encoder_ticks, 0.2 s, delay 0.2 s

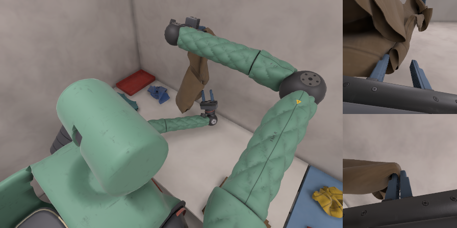R joints 106 3 -87 96 28 -95 -1, 812 267 745, 98 -1 -21, 21 0 98, 4. L joints 41 19 -53 66 68 102 -44, 890 223 325, 15 42 89, 27 -89 37, 46. Torso joints 862. Base. Camera 19 -218 1124, 52 45 -73, 65 -76 0
3260,2083,1060,3142,2367,969,2032,4,2511,2264,1446,2802,2824,3214,1548,46,862,0,0,2048

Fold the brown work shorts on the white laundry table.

3260,2083,1059,3143,2364,969,2034,0,2510,2264,1446,2802,2824,3214,1548,46,862,0,0,2048
